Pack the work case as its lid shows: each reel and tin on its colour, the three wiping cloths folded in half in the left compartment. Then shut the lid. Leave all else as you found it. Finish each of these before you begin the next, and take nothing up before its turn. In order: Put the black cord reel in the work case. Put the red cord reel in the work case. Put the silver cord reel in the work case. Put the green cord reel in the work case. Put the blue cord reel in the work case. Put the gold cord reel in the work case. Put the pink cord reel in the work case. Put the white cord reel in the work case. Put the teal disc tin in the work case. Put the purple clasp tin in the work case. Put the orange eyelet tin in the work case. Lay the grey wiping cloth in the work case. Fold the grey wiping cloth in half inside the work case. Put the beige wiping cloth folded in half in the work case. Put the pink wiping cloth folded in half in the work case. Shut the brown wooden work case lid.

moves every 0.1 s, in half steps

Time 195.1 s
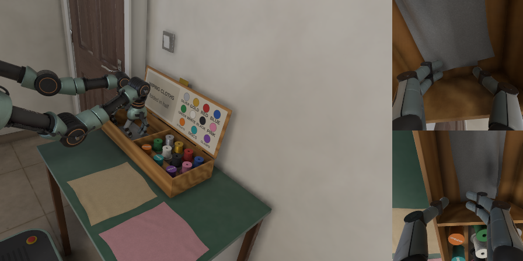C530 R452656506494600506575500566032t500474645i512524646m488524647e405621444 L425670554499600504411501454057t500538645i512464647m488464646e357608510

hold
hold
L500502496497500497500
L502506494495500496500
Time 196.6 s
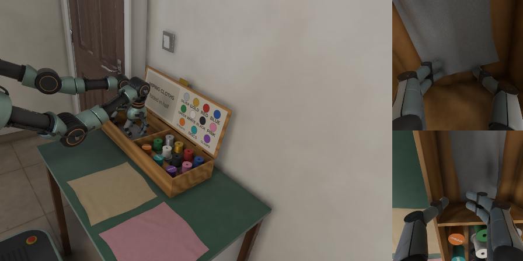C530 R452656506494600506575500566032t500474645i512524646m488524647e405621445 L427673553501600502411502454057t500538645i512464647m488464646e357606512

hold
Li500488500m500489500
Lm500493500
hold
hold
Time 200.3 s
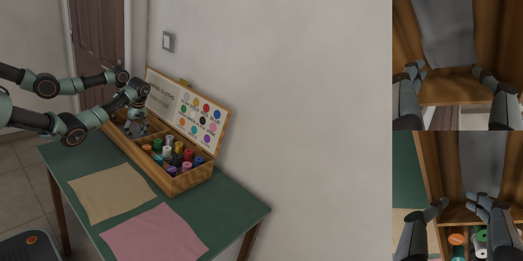C530 R452656506494600506575500566032t500474645i512524646m488524647e405621445 L426662552505600500417504445089t500537645i512431646m488431647e356611509

L494474493498484495500
L494474493498486495500
L494474493498486495500
L494478493498488495500
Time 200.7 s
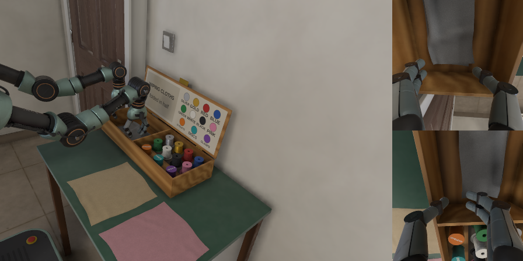C530 R452656506494600506575500566032t500474645i512524646m488524647e405621445 L425657551509600500423506436089t500537645i512431646m488431647e355614508

L495486496499492497500
L496490499
L498494499500498500500
hold
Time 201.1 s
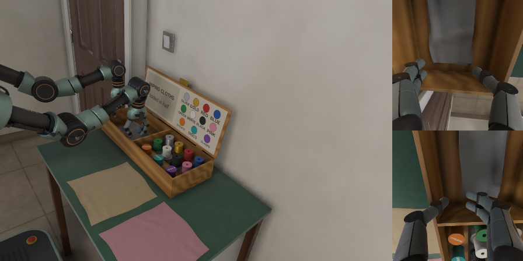C530 R452656506494600506575500566032t500474645i512524646m488524647e405621445 L425656551509600499425507434089t500537645i512431646m488431647e354615508

hold
hold
hold
L499498497
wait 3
R498494499 L498494499
R498484499e504482501 L498484499e500482504
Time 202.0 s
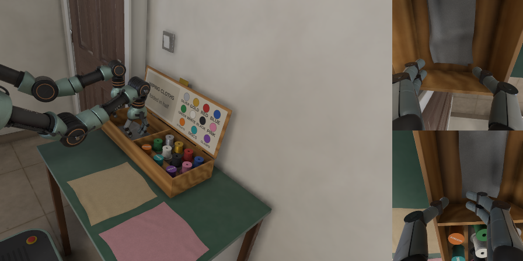C530 R452655506494600506575500566032t500474645i512524646m488524647e405621445 L425655551509600499425507434089t500537645i512431646m488431647e354614508

R499468497e502466501 L498468499e501466503
R497454497e504456501 L497454497e501456503
R497446497e506454502 L497446497e503454503
R498452499e506454502 L499452497e502456505
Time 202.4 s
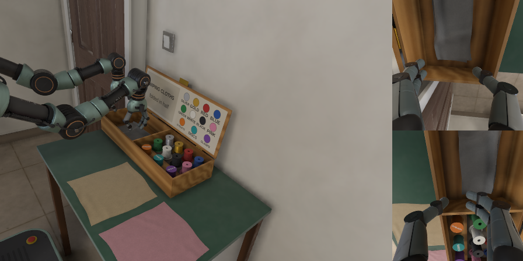C530 R452645506494600507575500566032t500474645i512524646m488524647e405613445 L425645551510600500425507434089t500537645i512431646m488431647e355607508

R498458499e504456501 L498458499e500456504
R498460499e502456501 L498460499e501456503
R498460499e504458501 L498460499e500458504
R499464497e504460500 L499462497e501460503
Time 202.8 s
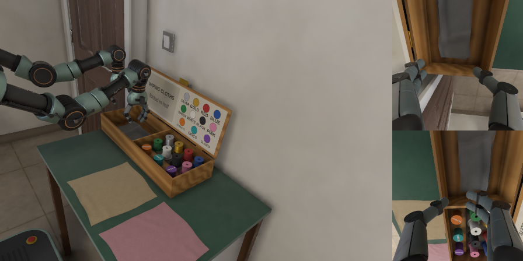C530 R452637506494600506575500566032t500474645i512524646m488524647e405605445 L425637551509600499425507434089t500537645i512431646m488431647e355598508

R499462497e504460500 L497462497e501460503
R499460497e504458501 L497462497e501460503
R498462499e504458501 L498462499e500458504
R498464499e502458501 L498462499e500458504
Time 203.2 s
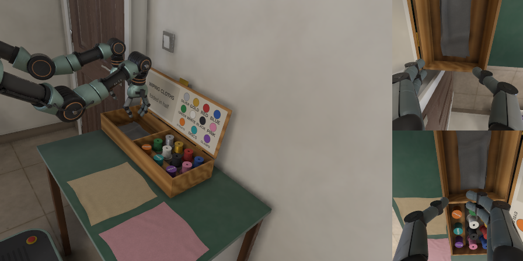C530 R452629506494600506575500566032t500474645i512524646m488524647e405596445 L425629551509600499425507434089t500537645i512431646m488431647e355590508

R496472499e501462498 L498470499e499460504
R497484497e501476498 Le499474502
hold
L496498499
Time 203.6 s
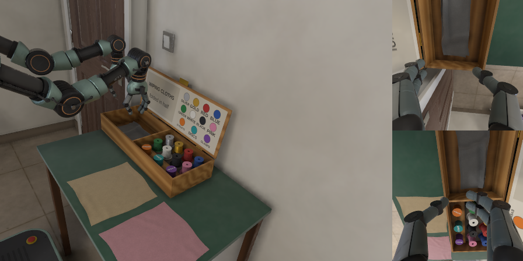C530 R451626506494600506575500566032t500474645i512524646m488524647e405592444 L425627551509600499425507434089t500537645i512431646m488431647e354585508

hold
hold
hold
B497496500
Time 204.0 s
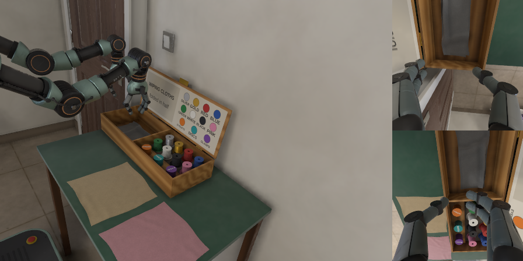C530 R452626506494600506575500566032t500474645i512524646m488524647e405592444 L425626551509600499425507434089t500537645i512431646m488431647e354585508

B492488500
B486479500
B480470500
B474462500
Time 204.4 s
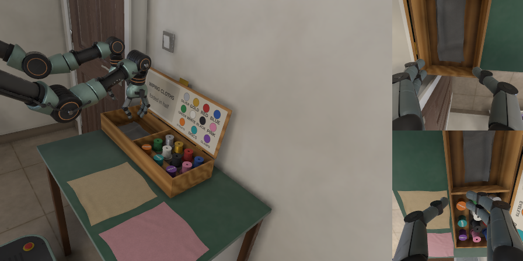C530 R453626494494600506575500566032t500474645i512524646m488524647e406592435 L427627539510600499425506434089t500537645i512431646m488431647e356585498

B470455501
B467451501
B465448500
B463446500
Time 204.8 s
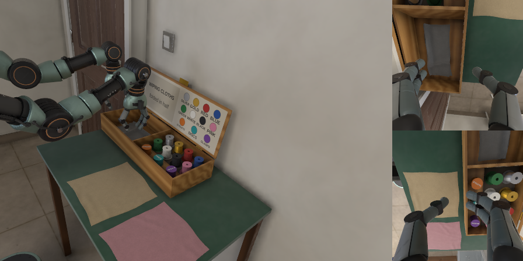C530 R457626468494600506575500567032t500474645i512524646m488524647e410592410 L430626513510600499425507434089t500537645i512431646m488431647e359585473

B462444501
B464447501
B466449500
B468453500
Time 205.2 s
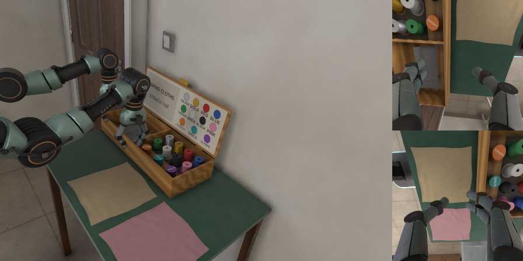C530 R461626440494600507575500567032t500474645i512524646m488524647e414592382 L434626485509600500426507434089t500537645i512431646m488431647e363585445

B472458500
B477466500
B482474500
R496500505 B488482500
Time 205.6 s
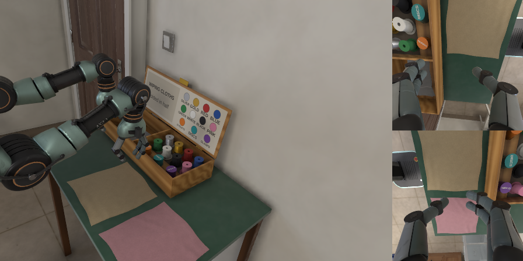C530 R463626424494600507575500567032t500474645i512524646m488524647e416592363 L437626469509600500426507433089t500537645i512431646m488431647e366585427

B495492500
hold
hold
hold
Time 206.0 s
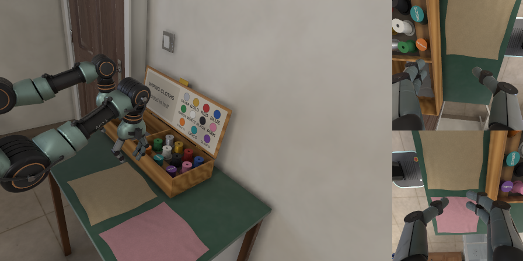C530 R463627423494600506574500567032t500474645i512524646m488524647e417592361 L437627468509600499426507433089t500537645i512431646m488431647e366585425

hold
hold
hold
hold
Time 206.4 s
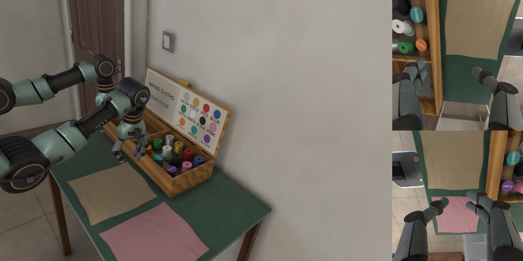C530 R463626422494600507575500567032t500474645i512524646m488524647e417592361 L437626467509600500426507433089t500537645i512431646m488431647e366585424

hold
hold
R497506497m500501500 L495506496t500509501i500502500m500501500
R498518495 L493516491t500508500i500511500m500509499
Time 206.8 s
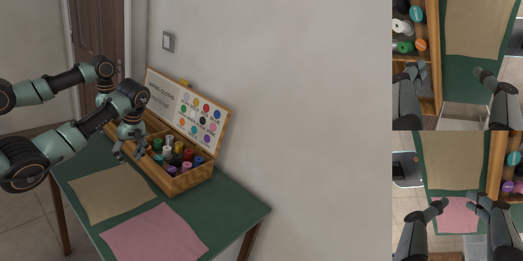C530 R463628422494600506574500567033t500474645i512524646m488524647e416592361 L436628467509600499426507433091t500541646i512433646m488432647e366586424

R496530494501502498500 L490530488499502502500t500505500i500513500m500511500
R496540494499502497500 L486540486t500501500i500512500m500511500
R496552494499502497500 L483550483499502502500i500512500m500512500
R496562494499502497500 L482558480499502504500t500501500i500512500m500512500
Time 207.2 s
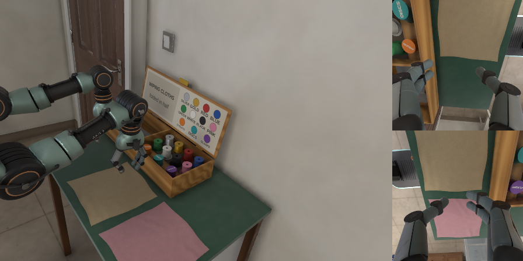C530 R463638421495600506575500566033t500474645i512524646m488524647e415595359 L434637464508600499425505434079t500544646i512449646m488447647e364590421

R495568492499502497500 L481564478499502504500t500512500i500512500m500511500
R495568492500502496500 L482566478499502502500i500512500m500512500
R495564492500502496500 L482564480499502502500i500512500m500512500
R493558491499502497500 L484560481499502504500i500512500m500512500
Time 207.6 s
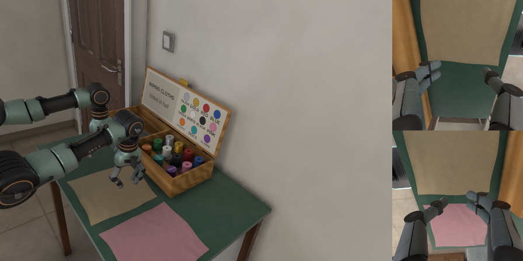C530 R462653420498600505576499565033t500474645i512524646m488524647e412599356 L430652460505600497424502436076t500555646i512463646m488461647e360596418

R492552493497502497500 L486554486500502504500i500512500m500512500
R490550492496500499500 L487550489503500503500i500511500m500512500
R490544492496500499500 L491546490503500503500t500492500i500501500m500501500
R492542493497500497500 L491542490503500503500t500484500i500503499m500503499
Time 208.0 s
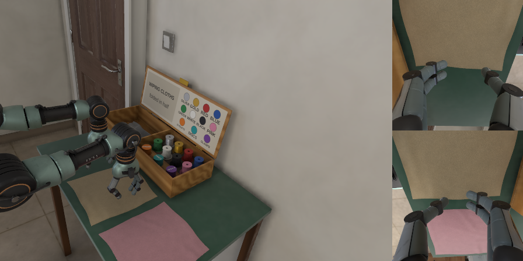C530 R460664418499600502577500564033t500474645i512524646m488524647e411601355 L428663458502600499423501436064t500552646i512472647m488470647e359598416

R491538495497500497500 L492538493503500503500t500489500i500503500m500504500
R493532495 L492534493503500503500t500488500
R495526496 L495528496t500488499m500504500
R497518497 L497520497t500488500
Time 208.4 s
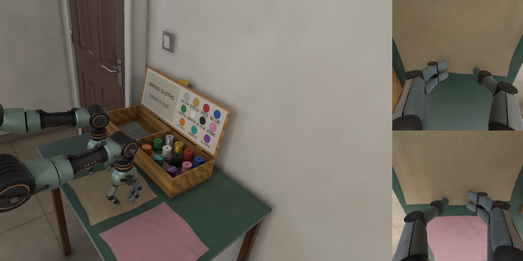C530 R460671418500600501577500564033t500474645i512524646m488524647e410601355 L427671457500600500423500436044t500536646i512475646m488475647e359598416

R497514497 L496514499t500488500
R497510497 L496512499501500498500t500496499i500504499m500504499
R499504497 Lt500491497i500508498m500509498
Lt500498500i500501500m500501500
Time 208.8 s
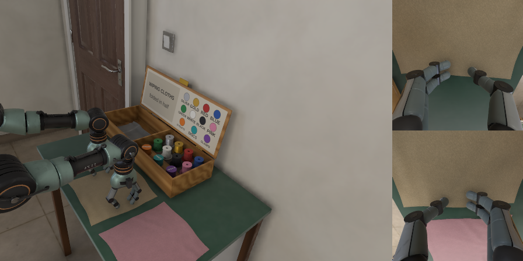C530 R459673418500600501577500564033t500474645i512524646m488524647e411601355 L427673457501600501423501436029t500526644i512480645m488480645e359598417

Lt500493499i500503499m500503499
Lt500500501i500495501m500495501
Lt500501501
hold
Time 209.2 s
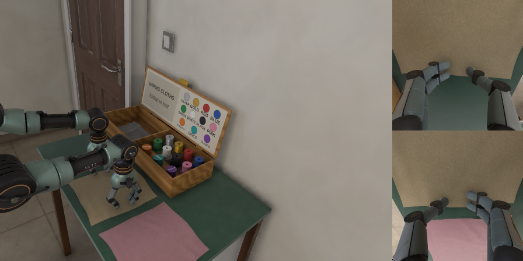C530 R460673418500600501577499564033t500474645i512524646m488524647e411601355 L427673457501600501423501436030t500524645i512477646m488477646e359598416

hold
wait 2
R498502499 L498502499
R498508499 L500506500
R498508499 L500508500
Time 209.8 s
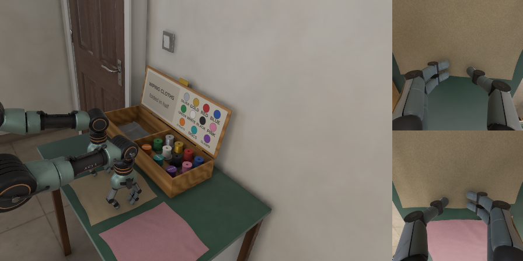C530 R459674418500600501577500564033t500474645i512524646m488524647e411601355 L427674457501600501423501436033t500526645i512476646m488476646e360597417

R501506498 L498506499
R499504497 L498502499
L498502499
R499502497
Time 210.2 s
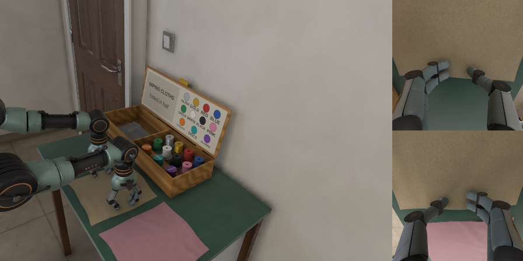C530 R460675418500600501577499564033t500474645i512524646m488524647e412600355 L427675457501600501423501436033t500526646i512476646m488476646e360596418

hold
R499502497
Lt500499500m500499501
hold
Rm500501500
Rt500504500i500496500m500496500 Lt500496500i500503500m500503500
Rm500495500 Lt500495500i500504500m500505500
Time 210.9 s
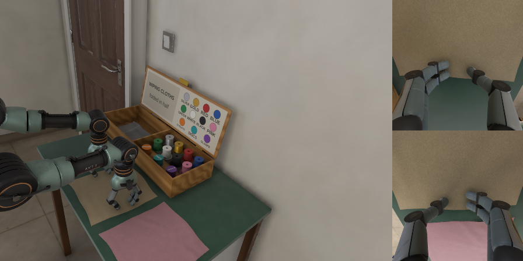C530 R460675418500600501577499564032t500475645i512524646m488524646e412600355 L427675457501600501423501436032t500526646i512476646m488477647e360596418

R499502497501500498500t500504500i500495500 L496502499501500498500t500495500i500504500
Rt500505500i500495500m500495500 Lt500495500i500504500m500505500
Ri500495500m500495500 Lt500495500i500504500m500505500
Rt500505500i500495500m500495500 Lt500495500i500504500m500505500
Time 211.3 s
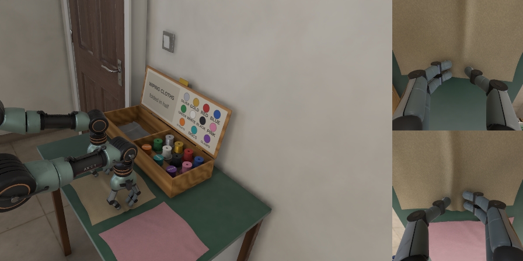C530 R459675418501600501577499564023t500479645i512518646m488519647e411601355 L427675457501600501423502436023t500522646i512481646m488481647e360597418

Rt500505500i500495500m500495500 Lt500494500i500504501m500505500
Rt500505500i500495500m500495500 Lt500494500i500504501m500505500
Rt500501500i500495500m500495500 Lt500499500i500505500m500505500
Rt500499500i500495500m500494500 Li500506500m500506500
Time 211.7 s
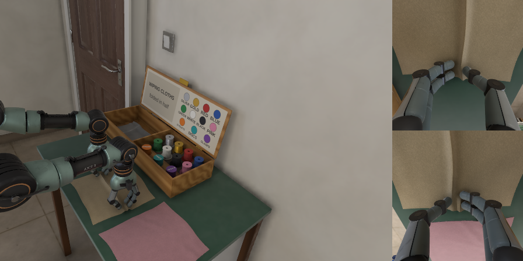C530 R459675418501600501577499564015t500481646i512512647m488514647e412600355 L427675457501600501423501436014t500518646i512486647m488487647e360596418

Ri500495500m500494500 Li500506500m500506500
Ri500495500m500494500 Li500506500m500506500
Ri500495500m500494500 Li500506499m500506499
Ri500495500m500493500 Li500506499m500507499
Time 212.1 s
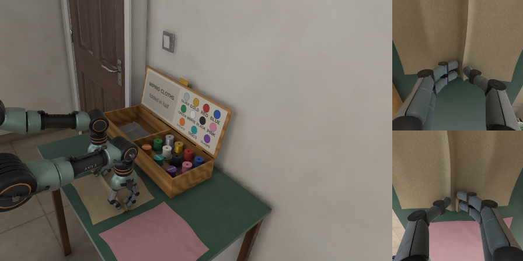C530 R460675418501600501577498564012t500479646i512506647m488509647e412600355 L427675457501600501423502436009t500519646i512493647m488493647e360596418

Ri500495500m500493500 Li500506500
Ri500494500m500493499 Lm500505500
Rt500504499i500498499m500497499 Lt500498499i500500499m500501500
Rt500511497i500494497m500494497 Lt500491497i500504497m500504498
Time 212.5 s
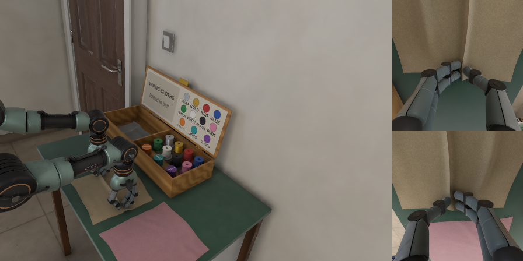C530 R460675418501600501577498564005t500480646i512501647m488503647e412600355 L427675457501600501423502436004t500518646i512497646m488498647e360596418

Rt500517494i500490494m500490494 Lt500485495i500508496m500509496
Rt500517493i500489494m500489494 L498502499t500483493i500511495m500511494
Rt500512495
Rm500491496 Lm500510495
hold
Ri500492496
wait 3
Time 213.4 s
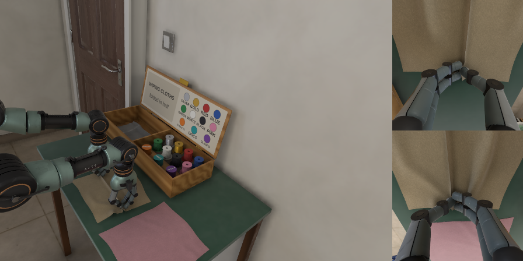C530 R460675418501600501577498564000t500487644i512498644m488500645e411601355 L427675457501600501423502436000t500513644i512500645m488500645e360596418

L496496499
L496492499
L498492499
L498494499
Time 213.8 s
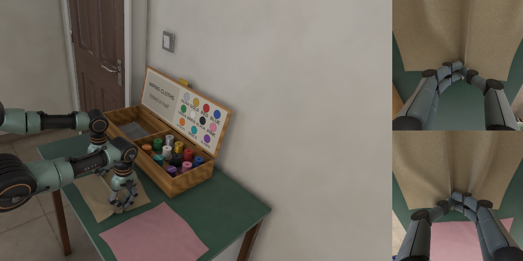C530 R460675418501600501577498564000t500487644i512498644m488499645e411601355 L427675457501600501423502436000t500513644i512500645m488500645e359597417

hold
hold
Li500495500m500495500
hold
Lt500488495i500495500m500495500
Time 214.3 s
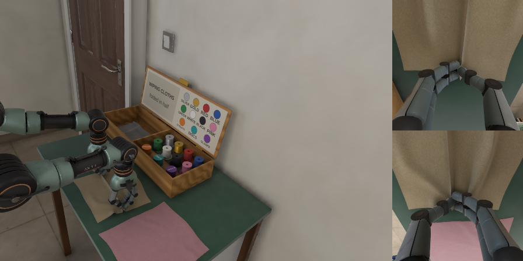C530 R460675418501600501577498564000t500487644i512498644m488499645e411601355 L427675457501600501423502436000t500507642i512494645m488494646e359597417

Li500495499m500495499
Li500495499m500495499
Li500494500m500495499
Li500493501m500493500
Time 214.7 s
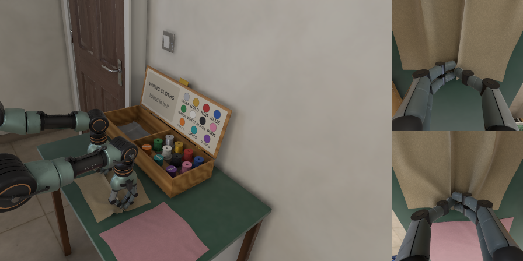C530 R460675418501600501577498564000t500487644i512498644m488499645e411601355 L427675457501600501423502436000t500502640i512488645m488488645e359597417

Li500492501m500492501
Li500492501m500492501
Ri500492496 Li500493501m500493501
hold
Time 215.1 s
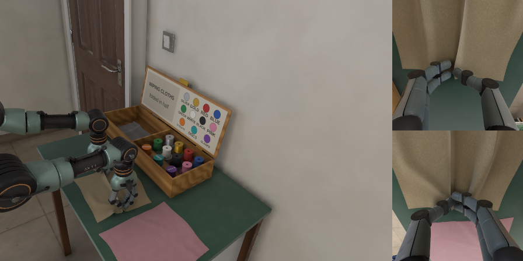C530 R460675418501600501577498564000t500487644i512498644m488499645e411601355 L427675457501600501423502436004t500500639i512479647m488479646e359597417

hold
L498502499499500502500
L498506499497500503500
L498504499497500503500
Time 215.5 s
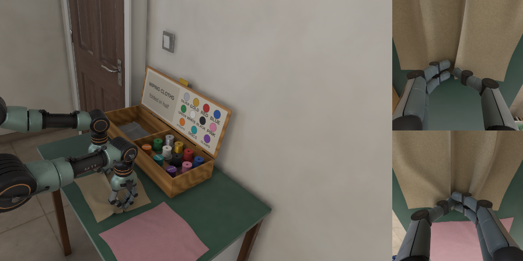C530 R460675418501600501577498564000t500487644i512498644m488499645e411601355 L427675457500600500423500436005t500500639i512478647m488478646e360595419

hold
hold
Lt500515506
Lt500514506
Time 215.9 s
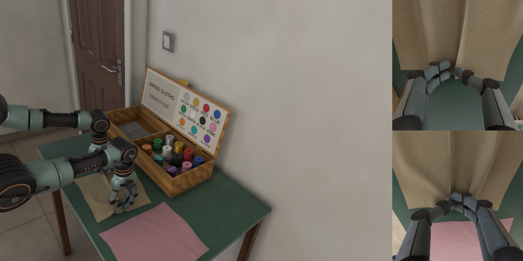C530 R460675418501600501577498564000t500487644i512498644m488499645e411601355 L427675457500600499423499436011t500507642i512478646m488478646e361594419

Lt500514505
Lt500511502
hold
hold
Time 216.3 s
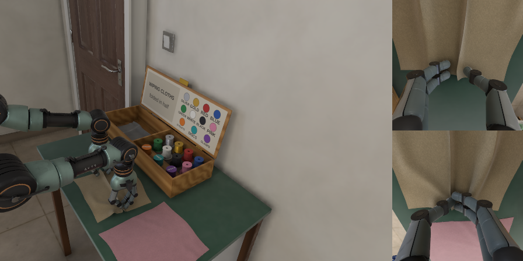C530 R460675418501600501577498564000t500487644i512498644m488499645e411601355 L427675457500600499423499436024t500519645i512478646m488478646e361594419

hold
hold
L497502497
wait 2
Lt500496500i500505500m500504500
hold
Lt500496500
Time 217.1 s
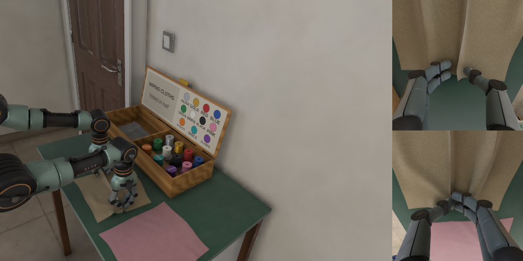C530 R460675418501600501577498564000t500487644i512498644m488499645e411601355 L428675458500600499423500436021t500518645i512481647m488480646e361594420

Lt500496500i500505500m500504500
Lt500496500i500505500m500504500
Lt500496500i500505500
Lt500496500i500505500m500504500
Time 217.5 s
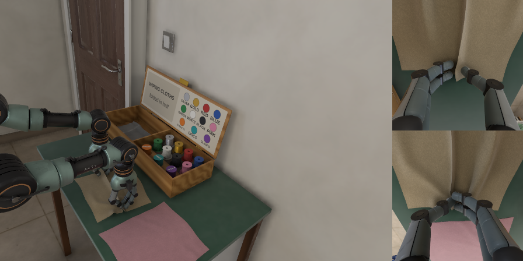C530 R460675418501600501577498564000t500487644i512497644m488499645e411601355 L428675457500600499423500436012t500514645i512485647m488484646e361594420

Lt500495500i500505500m500504500
Li500505500m500504500
Lt500495500i500506499m500504500
Lt500495500i500506499m500504500
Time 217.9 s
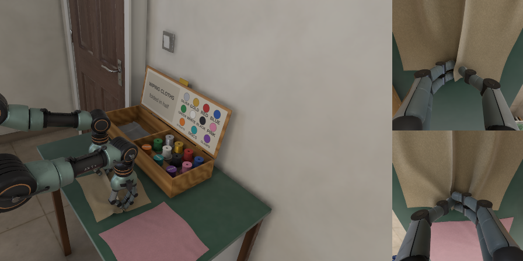C530 R460675418501600501577498564000t500487644i512497644m488499645e411601355 L428675457500600499423500436005t500510645i512488647m488487646e361594420

Lt500495500i500506500m500504500
Lt500495500m500504500
Lt500500499i500506500m500505500
Lt500500499i500507499m500506500
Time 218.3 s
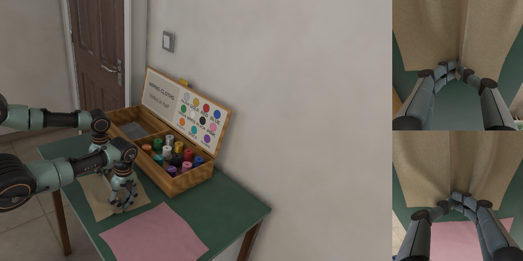C530 R460675418501600501577498564000t500487644i512497644m488499645e411601355 L428675457500600499423499436000t500509646i512492648m488491647e361594420

Li500503499m500506500
Lm500507499
Lt500497499i500504499m500503499
Lt500491496i500508497m500507497
Lt500485493i500513494m500511494
Lt500482491i500515493m500514493
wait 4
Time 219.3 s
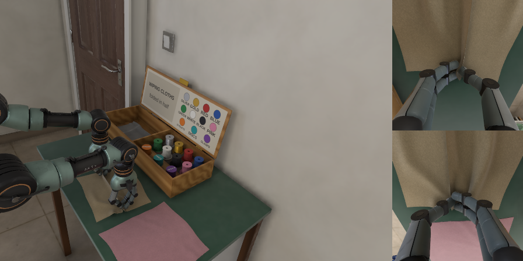C530 R460675418501600501577498564000t500487644i512497644m488499645e411601355 L428675457500600499423499436000t500509646i512494647m488494646e361594420

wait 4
Lt500486494i500511495m500509496
Lt500496498i500502498m500504497
hold
Li500503498
Li500505497m500506497
Lm500506497
hold
Li500506497
Lm500506496
hold
Li500506496
Lm500507496
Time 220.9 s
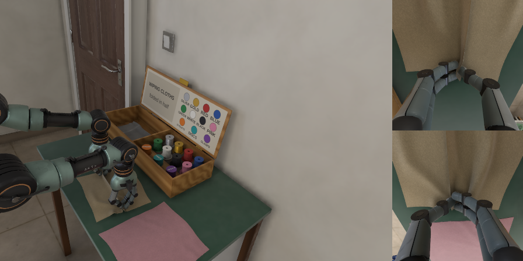C530 R460675418501600501577498564000t500487644i512497644m488499645e411601355 L428675457500600499423499436000t500509645i512493646m488494645e361594420

hold
Li500507496m500508496
hold
hold
R496496499 L494498498i500507496
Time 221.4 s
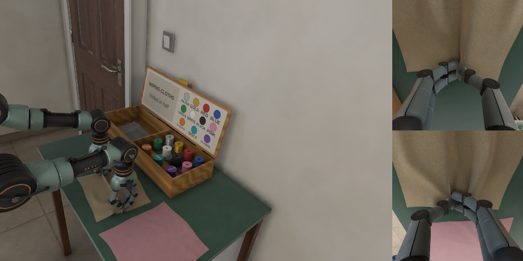C530 R460675418501600501577498564000t500487644i512497644m488499645e411601355 L428675457500600499423499436000t500509645i512494645m488494644e361594420

R498490499 L494492498
R498482499 L496482499i500507496m500507496
R500474500501500503500 L496474499501500498500i500507496
R500470500 L496468499499498497500i500507496m500507496
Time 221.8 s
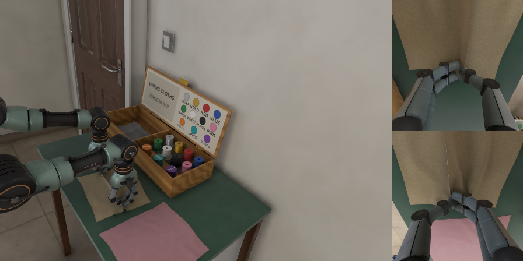C530 R460673418501600501577499564000t500487644i512498644m488499645e411601355 L427673457500600499423499436000t500510646i512496643m488496644e360596418

R503466499 L497468497i500507496m500507496
R500470500501498503500 L498470499i500507496
R500472500 L498472499501500498500i500507496m500507496
R501476498 L498476499499500497500
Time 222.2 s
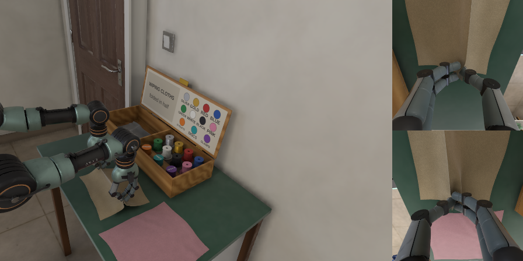C530 R460667418499600502576500565000t500487644i512498644m488499645e411601355 L427667457501600499424500435000t500510646i512497642m488497643e359598416

R499482497 L499482497i500506496m500507496
R498490499 L498488499t500495498i500506496
R498494499
Lm500507496
